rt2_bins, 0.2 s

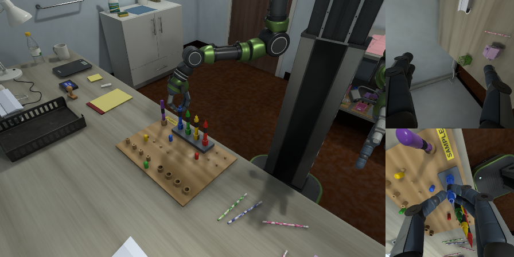R 385 -438 145, -1 0 -100, -92 40 1, 9, tips 0 -14 146, 12 11 147, -12 13 147. L 546 222 406, 86 0 -51, -51 0 -86, 126, tips 0 75 145, 12 -74 147, -12 -74 147. Base. Camera 1047 142 775, -60 -46 -65, -60 80 -1

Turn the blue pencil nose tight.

0 128 129 128 128 129 202 226 128 126 128 128 131 128 128 131 128 128 128 128 128 128 128 0 128 128 128 128 128 128 128 128 128 128 128 128
